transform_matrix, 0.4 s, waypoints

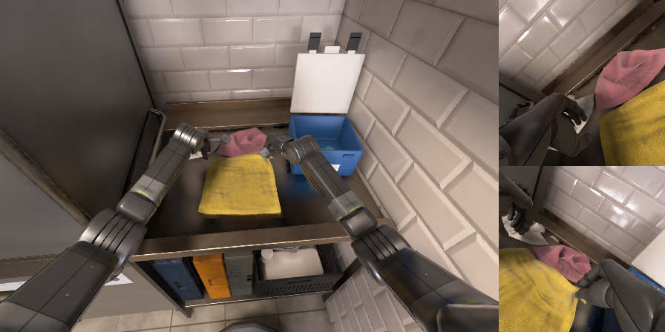R 656 -135 923, 27 18 -95, 95 13 29, 0, tips 15 46 125, 23 54 127, 7 55 128, -12 47 121, -27 49 110. L 693 93 920, 15 0 -99, -99 5 -15, 22, tips 15 -28 124, 21 -65 125, 4 -66 125, -13 -66 121, -27 -68 110. Base. Head -6 46. Camera 74 -8 1476, 69 -7 -72, -10 -100 0
right matrix: -0.173 0.947 0.269 0.656 0.975 0.126 0.183 -0.135 0.140 0.294 -0.945 0.923; gripper: 0.000; thumb: 0.015 0.046 0.125; index: 0.023 0.054 0.127; middle: 0.007 0.055 0.128; ring: -0.012 0.047 0.121; little: -0.027 0.049 0.110
left matrix: -0.045 -0.988 0.151 0.693 -0.999 0.046 0.002 0.093 -0.008 -0.150 -0.989 0.920; gripper: 0.022; thumb: 0.015 -0.028 0.124; index: 0.021 -0.065 0.125; middle: 0.004 -0.066 0.125; ring: -0.013 -0.066 0.121; little: -0.027 -0.068 0.110
base: 0.000 0.000 0.000
head: -0.098 0.798

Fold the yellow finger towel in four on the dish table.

right matrix: -0.173 0.948 0.269 0.655 0.975 0.126 0.184 -0.135 0.140 0.294 -0.946 0.923; thumb: 0.020 0.085 0.103; index: 0.019 0.030 0.115; middle: 0.005 0.039 0.119; little: -0.027 0.050 0.110
left matrix: -0.202 -0.975 0.089 0.700 -0.979 0.201 -0.017 0.065 -0.001 -0.090 -0.996 0.894
head: -0.097 0.799
